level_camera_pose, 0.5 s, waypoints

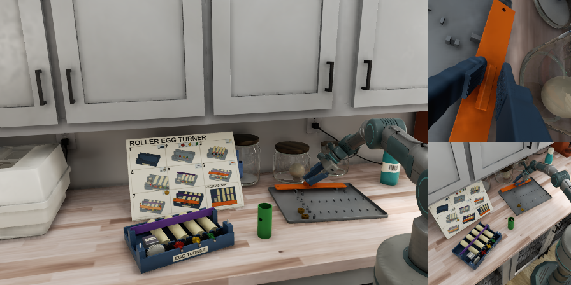R 426 593 1499, -68 71 19, -4 -29 96, 19. Base. Camera 648, -1 26 97, 100 2 0
R607648625432571519496471596019 B500500500

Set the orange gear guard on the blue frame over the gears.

R607651624432571519496471595019
